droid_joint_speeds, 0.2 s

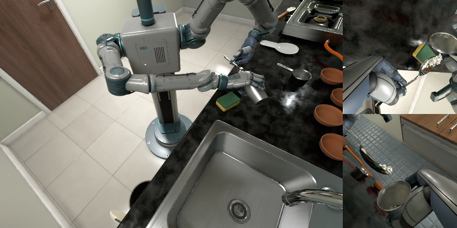R joints 95 -11 79 87 -19 21 -83, 364 417 1011, 22 71 -67, 0 68 73, 56, tips 15 9 123, 21 80 123, 5 80 123, -12 78 120, -28 76 108. L joints 150 10 -90 129 82 -117 21, 190 379 1024, 34 -93 -15, -18 -21 96, 0, tips 14 -41 121, 23 -54 121, 6 -54 122, -8 -28 65, -17 -31 57. Torso joints 759. Camera 821 68 1534, -58 -2 -81, 9 99 -9

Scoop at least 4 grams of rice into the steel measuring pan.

[0.00, 0.00, 0.00, 0.00, 0.00, 0.00, 0.00, 0.56, 0.000, 0.000, 0.000, 0.000, 0.000, 0.000, 0.000, 0.000, 0.000, 0.000, 0.000, 0.000, 0.000, 0.000, 0.000, 0.02, 0.05, -0.04, -0.01, 0.03, 0.03, 0.06, 1.00, 0.000, 0.000, 0.000, 0.000, 0.000, 0.000, 0.000, 0.000, 0.000, 0.000, 0.000, 0.000, 0.000, 0.000, 0.000, 0.000]
